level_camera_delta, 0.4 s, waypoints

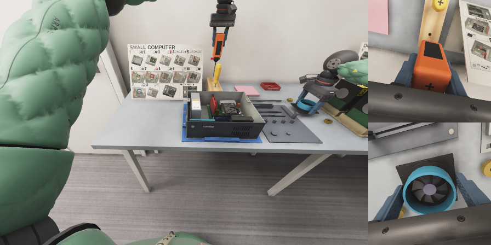R 615 359 520, 0 100 0, 3 0 100, 85. L 181 124 760, 0 100 0, -100 0 4, 42. Base. Camera 394, 0 67 74, 100 1 0

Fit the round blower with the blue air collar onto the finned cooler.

R486460499500500500490 L500532500500500500490 B500500500
